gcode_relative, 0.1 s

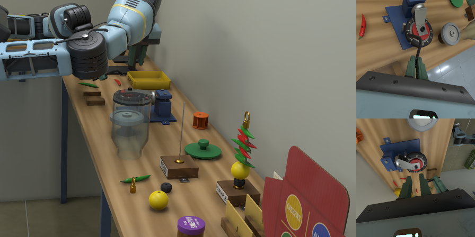R 591 -37 192, -2 34 -94, -100 -8 -1, 20. L 510 72 112, 35 -46 -82, -56 -80 21, 5. Base. Camera 189 -1761 643, 29 90 -33, 96 -28 8

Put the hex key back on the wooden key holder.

T1 G91 G1 X-0.4 Y6.2 Z-11.2 A-2.7 B-0.1 C0.0 S19.9
T2 G91 G1 X-3.1 Y10.5 Z-5.8 A5.3 B-2.3 C-5.4 S0.0
